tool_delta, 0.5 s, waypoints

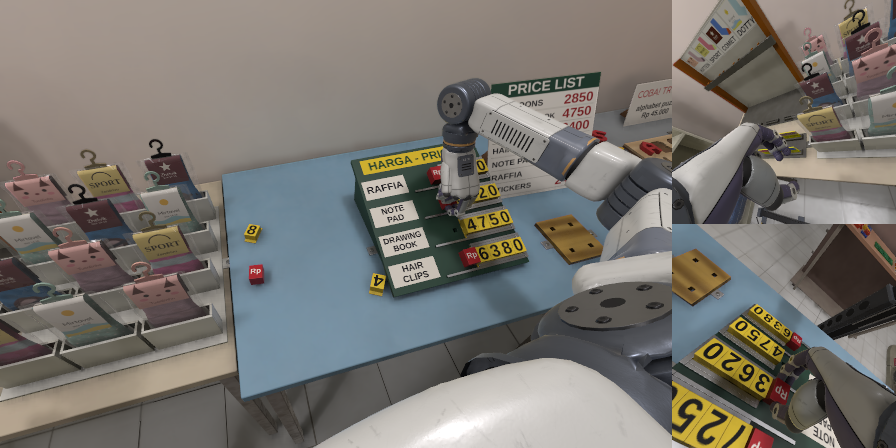R 256 529 532, -9 94 33, 26 34 -90, 28, tips 15 26 124, 23 69 125, 6 69 124, -10 43 56, -22 42 50. L -549 431 85, -1 100 0, 71 0 -70, 37, tips 15 -20 124, 24 -73 125, 6 -73 125, -10 -41 66, -21 -39 59. Base. Head -31 49. Camera 638, 0 76 65, 100 0 0

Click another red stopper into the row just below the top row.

R501500507500500500485t503533487i498482495m499485494r500500500l500500500 L500500500500500500501t500500500i500500500m500500500r500500499l500500499 B500500500 E500500
